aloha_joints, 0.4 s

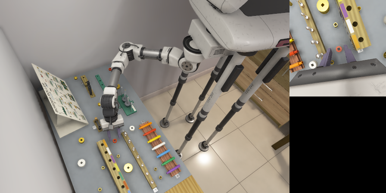R joints 43 77 -94 109 -92 68 -30, 689 197 47, -2 42 -91, 100 7 0, 39. Torso joints 587. Base. Camera 761 652 1056, -25 -54 -81, -95 29 10
[0.754, 1.339, -1.641, 1.907, -1.604, 1.194, -0.519, 0.35, 0.587, 0.000, 0.000, 0.000]

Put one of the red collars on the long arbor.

[0.753, 1.308, -1.684, 1.882, -1.639, 1.162, -0.539, 0.35, 0.587, 0.000, 0.000, 0.000]
